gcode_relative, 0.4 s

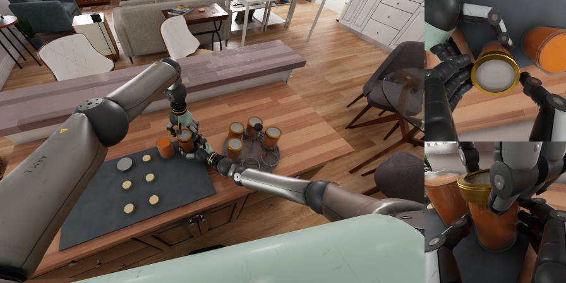R 636 8 53, 76 64 -13, 65 -76 0, 62, tips 0 -40 145, 23 40 146, 0 40 146, -23 40 146. L 642 13 115, -1 0 -100, 24 97 0, 72, tips 0 46 145, 23 -43 146, 0 -44 147, -23 -43 146. Base. Camera 129 -15 737, 58 -11 -80, -19 -98 0

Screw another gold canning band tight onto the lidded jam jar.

T1 G91 G1 X0.0 Y0.0 Z0.0 A0.0 B0.0 C0.0 S47.5
T2 G91 G1 X0.0 Y0.0 Z0.0 A0.0 B0.0 C0.0 S53.6
T2 M100 (thumb) 0.0 -6.8 0.0
T2 M100 (index) 0.0 8.4 0.0
T2 M100 (middle) 0.0 8.2 0.0
T2 M100 (ring) 0.0 8.4 0.0
